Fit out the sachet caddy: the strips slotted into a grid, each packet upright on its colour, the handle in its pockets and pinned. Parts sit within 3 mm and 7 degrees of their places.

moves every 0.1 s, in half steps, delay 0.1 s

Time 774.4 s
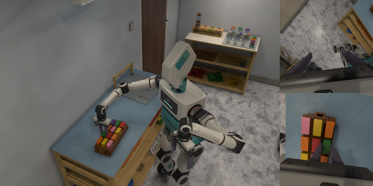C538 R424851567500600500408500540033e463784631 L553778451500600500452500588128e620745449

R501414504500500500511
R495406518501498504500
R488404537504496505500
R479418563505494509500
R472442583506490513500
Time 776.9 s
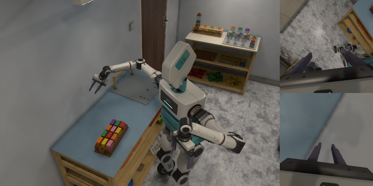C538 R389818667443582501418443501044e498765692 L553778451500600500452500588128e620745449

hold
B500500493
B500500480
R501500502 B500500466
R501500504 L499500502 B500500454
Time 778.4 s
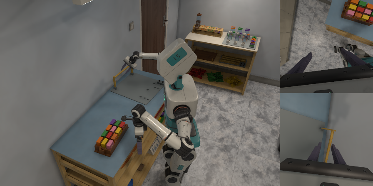C538 R458818749451582529429443541044e563765716 L493778480500600500502500600128e553745444

R498500499 L501500498 B500500484
R497500497
L501500498
hold
hold
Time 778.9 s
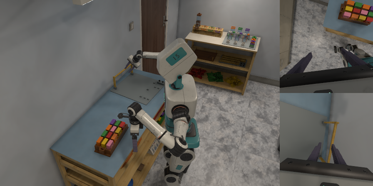C538 R464819753452582531431443544044e570765717 L490778483500600500506500600128e545745446

hold
R488500510
R475500522
R459500537
R447502547500498500500
R456510536
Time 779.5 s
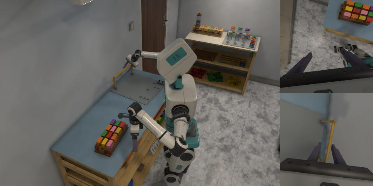C538 R459818758452582531431443544044e564767717 L490778484500600500506500600128e545745446

R475516522
R491512511
R499508502
hold
R500502500
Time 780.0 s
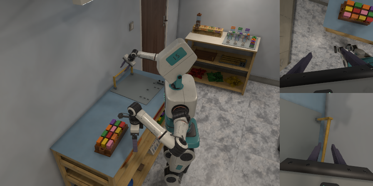C538 R453821763452582530430443544044e555770716 L490778484500600500506500600128e545745446

hold
hold
R498510507
R496524516500502500500
R490538522
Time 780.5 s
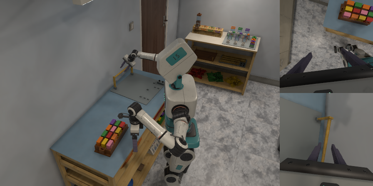C538 R452823764452582531430443544044e555770715 L490778483500600500506500600128e545745446

R484544523
R481544520
R480538516
R481530512501502502500
R486524508
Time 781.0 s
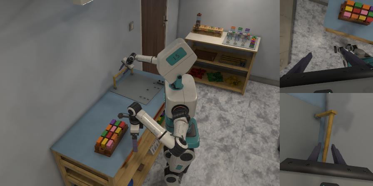C538 R448834770452582531431443544044e547774713 L490778484500600500506500600128e545745446

R493512504
hold
hold
R500500500500500500492
hold
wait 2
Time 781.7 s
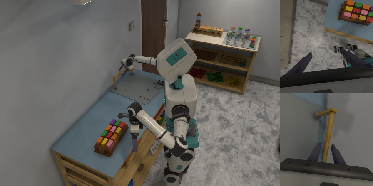C538 R446837770452582531431443545044e544776712 L490778484500600500506500600128e545745446

R500500500500500500492
hold
R500500500500500500492
hold
R500500500500500500492
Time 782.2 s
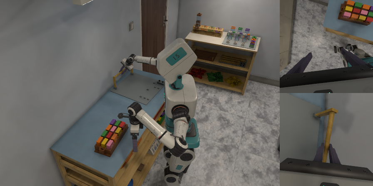C538 R446837770452582531431442545020e544776712 L490778484500600500506500600128e545745446

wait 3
R501500502500500500492
hold
R500500500
hold
hold
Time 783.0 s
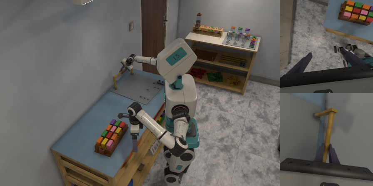C538 R446837770452582531431443545018e544776712 L490778484500600500506500600128e545745446

R500488500
R500476500
R500464500
R499454498
R498436494
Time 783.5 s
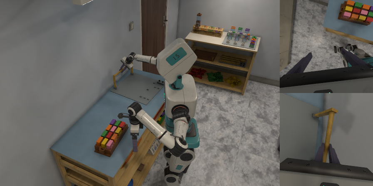C538 R446829770452582531431443545018e544774712 L490778484500600500506500600128e545745446

R497422484
R497418461499498498500
R494422437
R492444415499498498500
R491468400499498498500
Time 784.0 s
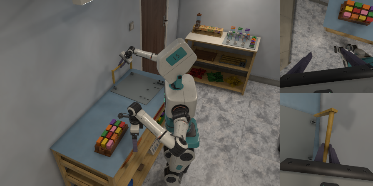C538 R445810760452582531431443544018e546769713 L490778484500600500506500600128e545745446

R489486393497496497500
R489494391
R489496391497498497500
R489496391497496497500e484496496
R486494389e477492494
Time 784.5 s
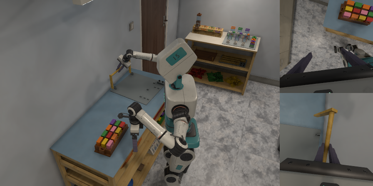C538 R443807731453584529428445543018e548768714 L490778484500600500506500600128e545745446

R489496391498496499500
R491496392499496496500
R489496391
R487496391497498497500
R489498391497496497500
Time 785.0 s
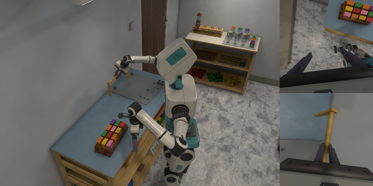C538 R439806697455585526426448542018e536768710 L490778484500600500506500600128e545745446

R489498393
R489500393499498498500
R489500391497496497500
R490500390
R491502392498496499500
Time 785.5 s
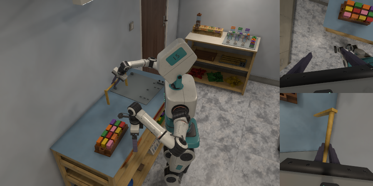C538 R437805667456587524424450541018e520768700 L490778484500600500506500600128e545745446

R489502393499496498500
R489502393499498496500
R489502391499498496500
R489502391498496499500
R489504393498496499500
